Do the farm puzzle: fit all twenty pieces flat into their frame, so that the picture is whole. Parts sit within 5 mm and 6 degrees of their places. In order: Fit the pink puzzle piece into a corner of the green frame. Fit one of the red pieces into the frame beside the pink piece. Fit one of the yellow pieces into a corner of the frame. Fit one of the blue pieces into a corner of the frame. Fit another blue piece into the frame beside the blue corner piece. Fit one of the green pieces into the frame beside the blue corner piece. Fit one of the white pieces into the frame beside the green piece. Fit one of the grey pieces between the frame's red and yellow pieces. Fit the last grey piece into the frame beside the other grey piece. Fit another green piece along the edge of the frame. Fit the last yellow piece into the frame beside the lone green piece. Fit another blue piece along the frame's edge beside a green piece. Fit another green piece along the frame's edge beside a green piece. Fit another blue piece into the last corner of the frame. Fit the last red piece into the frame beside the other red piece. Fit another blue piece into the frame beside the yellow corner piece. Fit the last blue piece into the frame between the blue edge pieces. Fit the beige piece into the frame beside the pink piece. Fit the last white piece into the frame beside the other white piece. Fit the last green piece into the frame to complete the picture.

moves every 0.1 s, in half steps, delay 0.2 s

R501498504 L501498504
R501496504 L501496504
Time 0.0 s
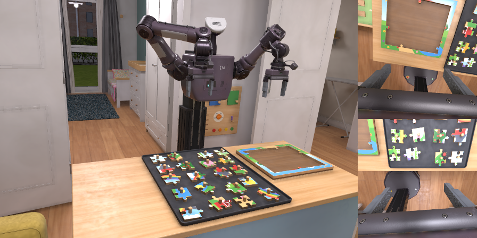C516 R525563560500600500410500457110e458486596 L617561566500600500410500457110e634485641

R500490502e504488497 L500490502e497492496
R500480502e505478495 L500480502e499482496
R501470504e503470495 L501470504e499472496
R501462504e504462497 L501462504e499466496
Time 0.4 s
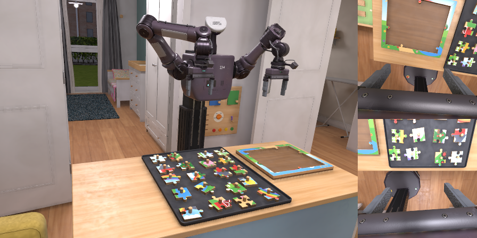C516 R525561559500600500410500457110e458486596 L617559566500600500410500457110e634484641

R501454504e506456499 L501454504e497460496
R500446502e506454501 L501448504e493458497
R500452502e506456499 L501454504e495460497
R501456504e506458497 L500456502e497460496
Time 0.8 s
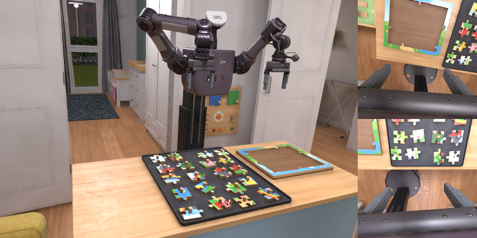C516 R525553560500600500410500457110e458478596 L617550566500600500410500457110e634476641

R501458504e506458497 L500458502e497460494
R501458504e506458497 L501458504e497460496
R501460504e506458497 L501462504e499462496
R501458504e506458497 L501460504e499462496
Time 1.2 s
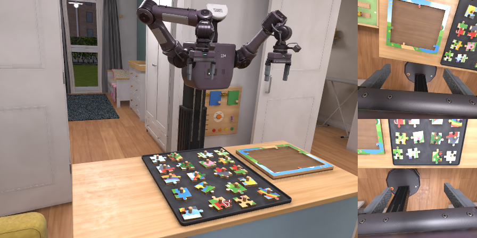C516 R525543559500600500410500457110e459468597 L617540566500600500410500457110e633467641

R500460502e505458495 L501460504e499462494
R500458502e505458495 L501458504e499462496
R501456504e506458497 L500456502e497460496
R501458504e506458497 L500458502e497462496
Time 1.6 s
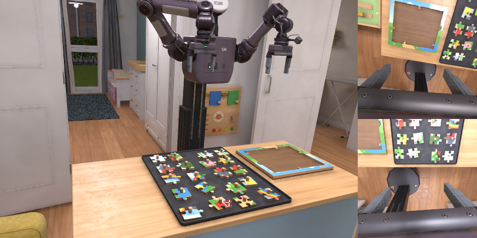C516 R525534559500600500410500457110e459459597 L617532566500600500410500457110e634458641

R501458504e506458497 L501458504e497462496
R501460504e505460495 L501462504e499462496
R501460504e505458495 L501462504e499462496
R501460504e505458495 L503460504e499462494
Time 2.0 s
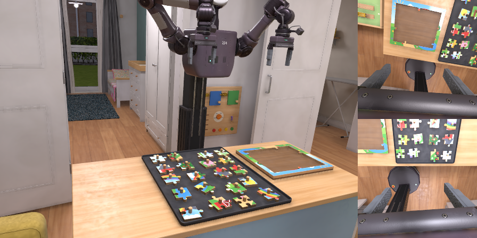C516 R525524560500600500410500457110e459450597 L617522566500600500410500457110e633449641

R500456502e506456497 L501456504e497460496
R501456504e506456497 L501456504e497460496
R501458504e506458497 L501458504e499462494
R501460504e505458495 L501460504e499462494
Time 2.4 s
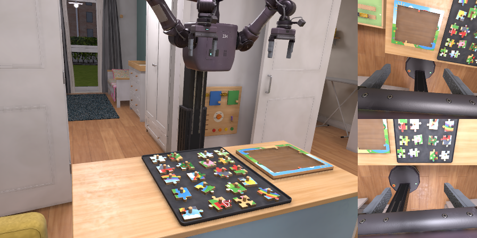C516 R525515559500600500410500457110e459441597 L617513566500600500410500457110e634440641

R501458504e506456497 L501458504e497460496
R501460504e505458495 L501460504e497460496
R501466504e505460493 L501468504e501464494
R501476504e505468491 L501476504e503472493
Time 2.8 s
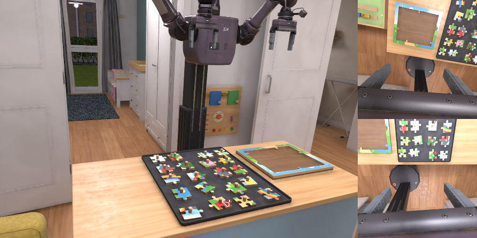C516 R525506559500600500410500457110e459432597 L617504566500600500410500457110e634431641

R503486504e505482493 L501486504e501486494
hold
R500496502
hold
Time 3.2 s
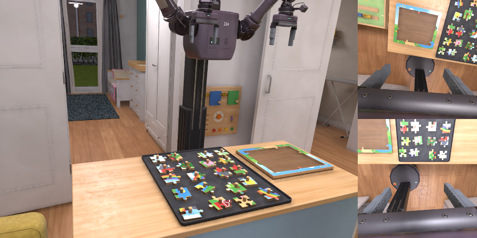C516 R525502560500600500410500457110e458426596 L617500566500600500410500457110e634424641

hold
hold
B500499498
B502497492
B504493482
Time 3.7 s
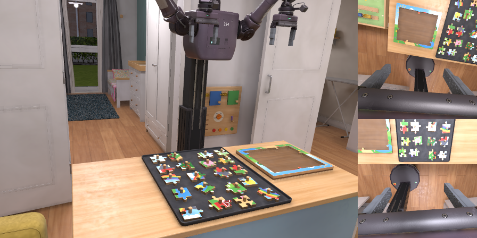C516 R525502559500600500410500457110e458426596 L617500566500600500410500457110e634424641

B506489470
B507485460
B509481451
B511477442
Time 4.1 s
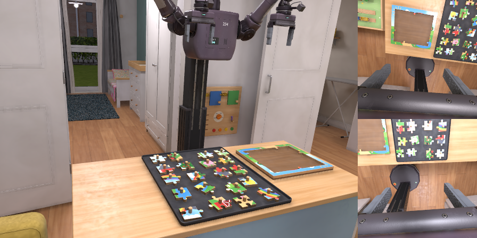C516 R519502559500600500408500462110e453426598 L611500560499600500408499461110e631424633

B512475435
B512473430
B513472426
B513471423
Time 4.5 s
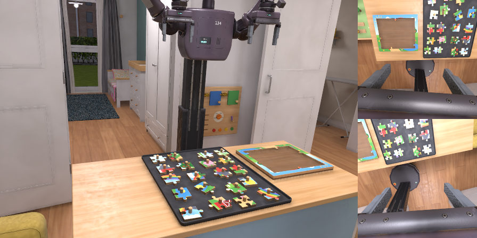C516 R492502556500600500402500478110e435426607 L583500541500600500402500478110e616424610

B513470423
B513470423
B513471425
B512473430
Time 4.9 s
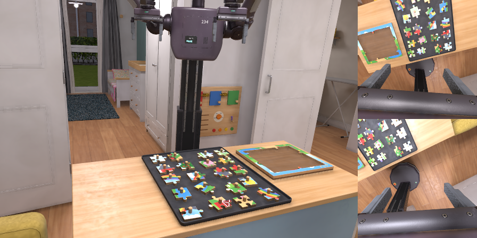C516 R457502560500600500400500501110e414426623 L543500525500600500400500501110e591424585

B512475435
B511478442
B509481450
B507485460
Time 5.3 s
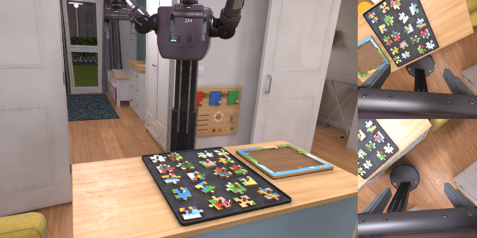C516 R426502571500600500403500523110e398426642 L501500518500600500403500523110e563424566

B506489470
B504493480
B502497491
hold
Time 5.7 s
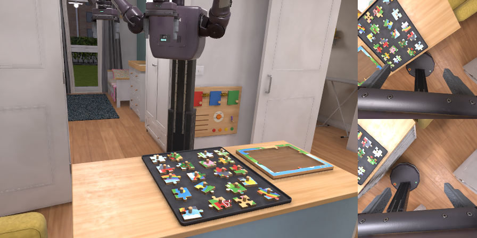C516 R409502581500600500406500535110e390426655 L477500519500600500406500535110e545424558

hold
hold
hold
hold
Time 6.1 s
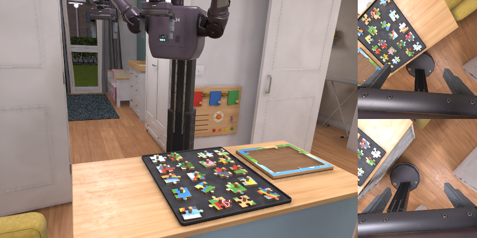C516 R408502582500600500407500537110e390425656 L475500519500600500407500537110e542424557

L500500502
L503502495500500502500
L507510481501500506500
L512520462500498512500e521532466
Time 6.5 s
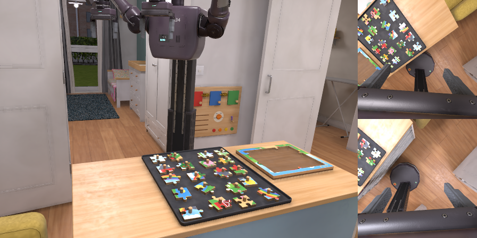C516 R408502582500600500407500537110e390426656 L475500519500600500407500537110e542424557

L519532442501496516500e535550452
L530546426499492518500e542562448
L544560414497486519500e550574449
L563574404497482517500e559584452
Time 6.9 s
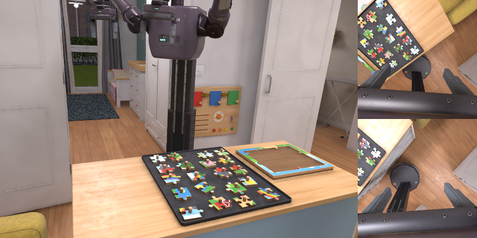C516 R408502582500600500407500537110e390425656 L476505511492600501407493535110e547431551

L589588400496478513500e564592459
L617602401493472507500e570596472
L645614411492468501500e575596486
L666620426493468495500e573588498
